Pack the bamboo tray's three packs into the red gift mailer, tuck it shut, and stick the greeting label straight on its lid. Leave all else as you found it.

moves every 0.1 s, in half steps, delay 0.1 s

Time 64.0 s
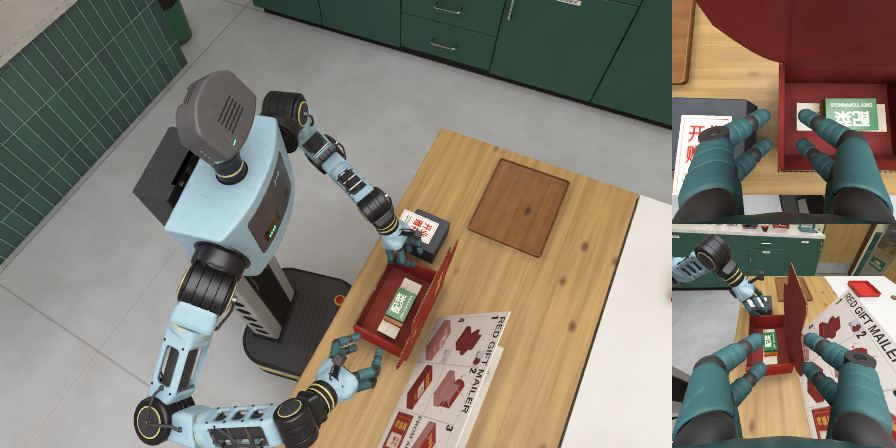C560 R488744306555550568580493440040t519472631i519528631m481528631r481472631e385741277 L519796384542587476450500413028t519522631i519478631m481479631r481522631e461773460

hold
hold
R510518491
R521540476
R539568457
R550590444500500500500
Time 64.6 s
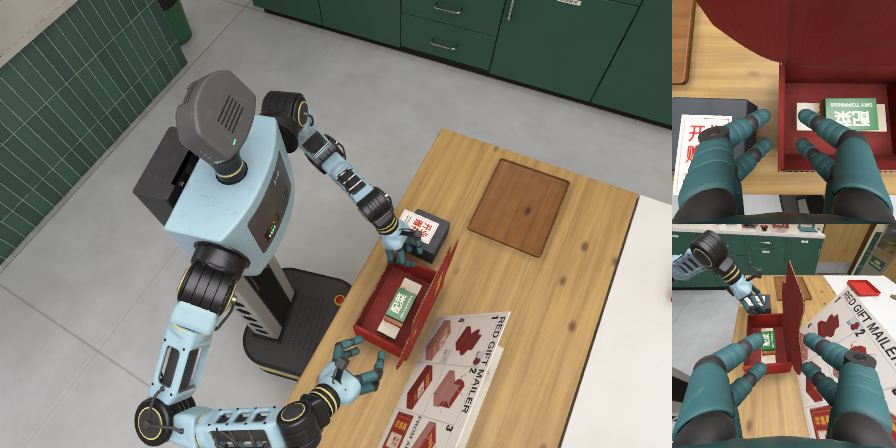C560 R489747304555549568580493441040t519472631i519528631m481528631r481472631e386740276 L519796384542587476451500413028t519522631i519478631m481479631r481522631e461773460

R558604434
R561612429
R559610430
R554602437
R544580452
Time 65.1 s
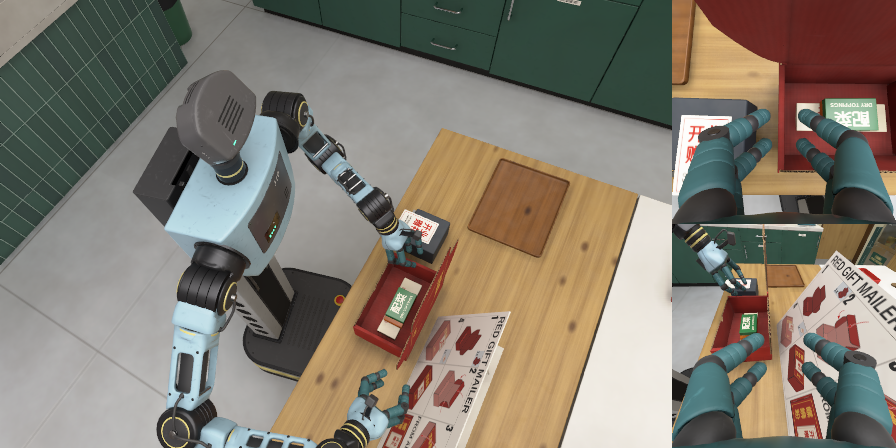C560 R502769290554549569581494441040t519472631i519528631m481528631r481472631e399743273 L519796384542587476451500413028t519522631i519478631m481479631r481522631e461773460

R533558467
R518532483
hold
hold
hold
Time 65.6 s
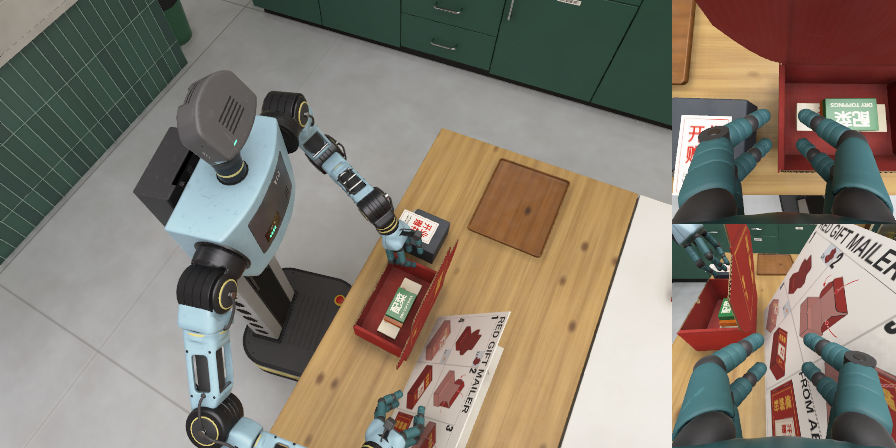C560 R509782283554549568580493441040t519472631i519528631m481528631r481472631e409748275 L519796384542587476451500413028t519522631i519478631m481479631r481522631e461773460

hold
R502498508 L502520501
R503498512 L505542503
R505498519 L507562502
R506498523 L507566502
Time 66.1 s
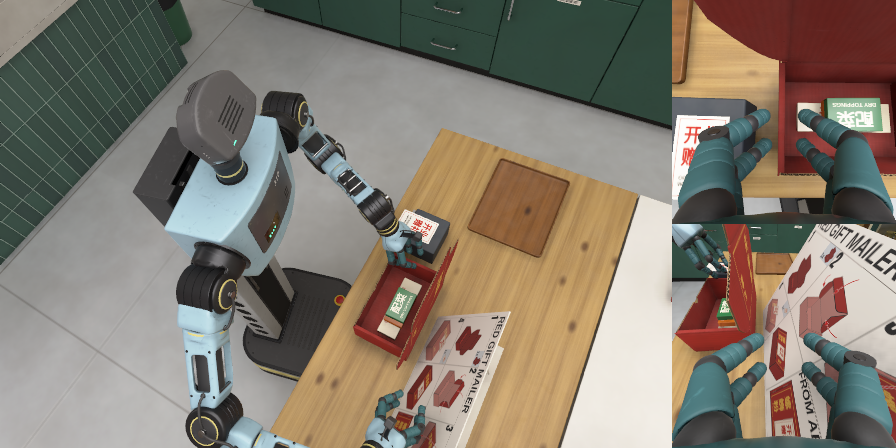C560 R509782283555549568580493441040t519472631i519528631m481528631r481472631e409748275 L520799383542587476451500413028t519522631i519478631m481479631r481522631e460773460

R509500527 L507562502
R509500529 L505554503t500495500i500505500m500505500r500494500
R512500532 L503534503
R513500536 Lt500494500i500505500m500505500
R513500536 L500502502t500494500i500505500m500505500r500494500
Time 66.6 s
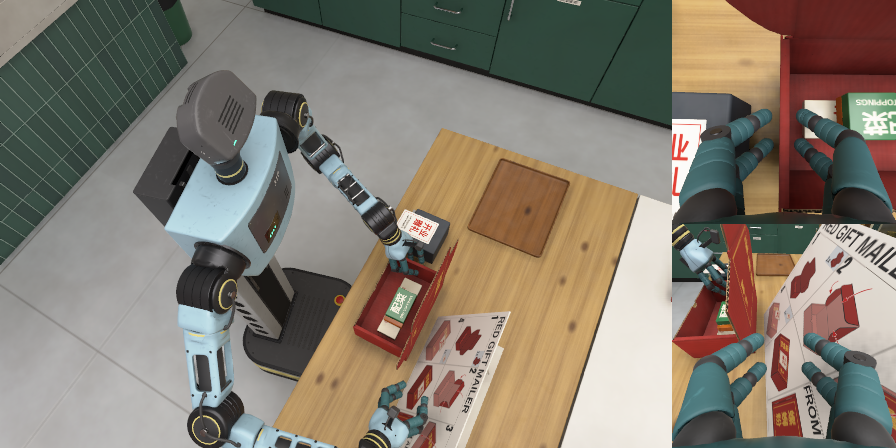C560 R511782289554549568580493441040t519472631i519528631m481528631r481472631e409749276 L521812384542588476451500413022t519519631i519481631m481481631r481518631e458773461

R511498536 Lt500495500i500505500m500505500r500494500
R510498533 Lt500494500i500505500m500505500r500494500
R509498529 Lt500494500i500505500m500505500r500494500
R508500525 L499498502502500500500t500499500i500505500m500505500r500500499
R505500521 Li500503500m500501500
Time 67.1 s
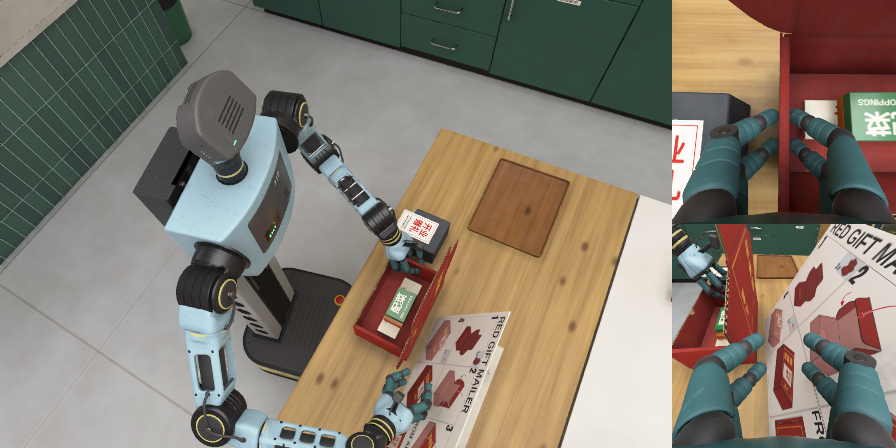C560 R514782295554549568580493441040t519472631i519528631m481528631r481472631e410751277 L522812383542587476450500413008t519512632i519487631m481488631r481512632e457774461

R504500517 L500504502t500489495i500514494m500514494r500484493
R499498515498502499500t500497500i500503500m500503500r500497500 L499508502t500479489i500527484m500527484r500469483
R482498519496502493500 L499510502t500473484i500535475m500535475r500462474
R463496526493500487500t500495500i500505500m500505500r500495500e446490497 L499512502r500464475
R453496534489500482500t500492500i500507500m500507500r500493500
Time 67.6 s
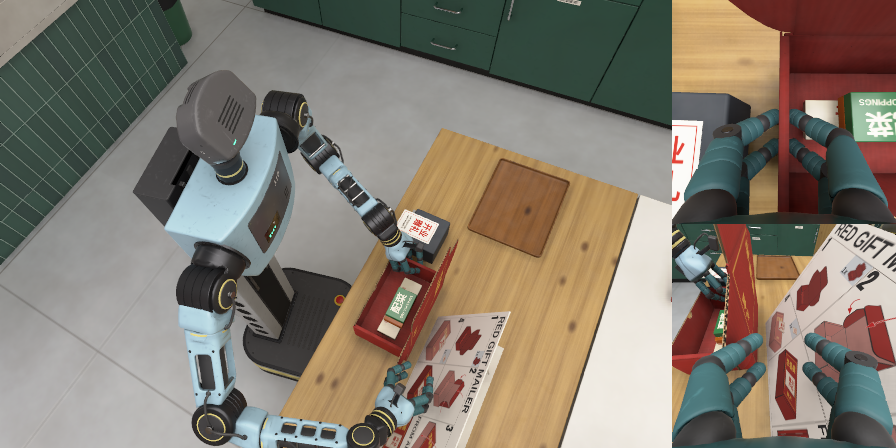C560 R515782299556549567580491440044t519470631i519530631m481530631r481470631e409752278 L522812383542587476450501413003t519510630i519490631m481490630r481510630e458774461

R451496537487500481500i500505500m500505500r500495500 Lt499476486r500465476
R458498537486500479500t500488500i500508500m500508500r500492500
R462498538488498478500t500490499i500505500m500505500r500495500
R475500541492498483500t500486499i500509500m500509500r500491500
R486502543t500488499
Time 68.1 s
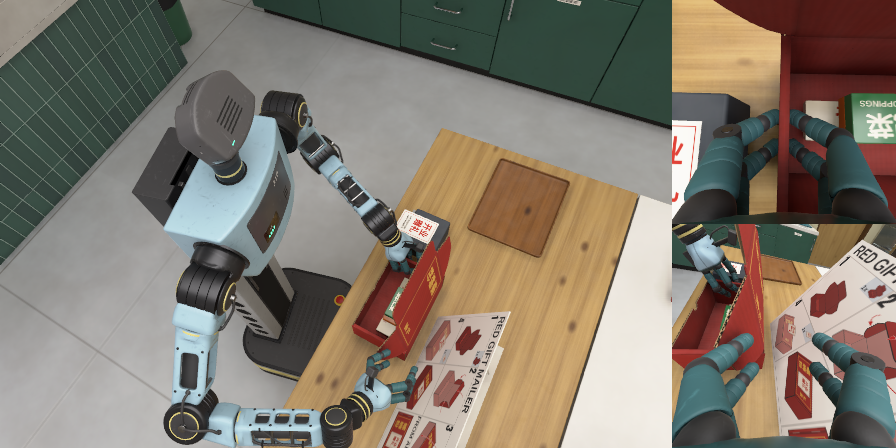C560 R505782306563546562577474441063t519459631i519538631m481538631r481462631e395749279 L522812383543587476450501413003t519510630i519491631m481490630r481509630e458774461

R498504544t500489499
R505504544
R513502542503500505500t500495499
R516500541504500507500t500497500
R526498537504500509500t501499500
